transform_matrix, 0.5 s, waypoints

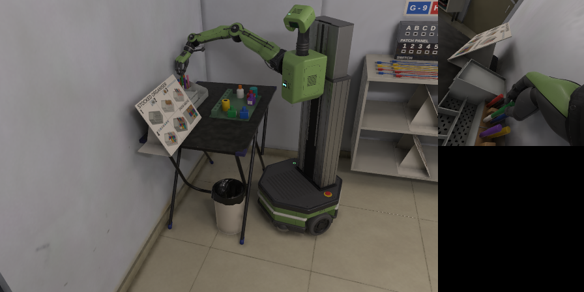R 534 -587 887, 19 -6 -98, 85 51 14, 4, tips 16 37 124, 25 55 125, 6 57 125, -10 43 56. Base. Camera 1057 1441 1628, -29 -80 -53, -92 38 -6
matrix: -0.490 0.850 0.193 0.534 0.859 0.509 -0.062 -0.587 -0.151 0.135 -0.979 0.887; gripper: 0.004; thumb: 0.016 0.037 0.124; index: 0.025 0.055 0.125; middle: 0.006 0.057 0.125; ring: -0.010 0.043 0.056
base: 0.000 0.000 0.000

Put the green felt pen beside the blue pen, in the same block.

matrix: -0.501 0.844 0.194 0.534 0.853 0.519 -0.059 -0.586 -0.150 0.136 -0.979 0.864; gripper: 0.000; thumb: 0.017 0.055 0.117; index: 0.022 0.047 0.122; middle: 0.006 0.047 0.120; ring: -0.010 0.042 0.056
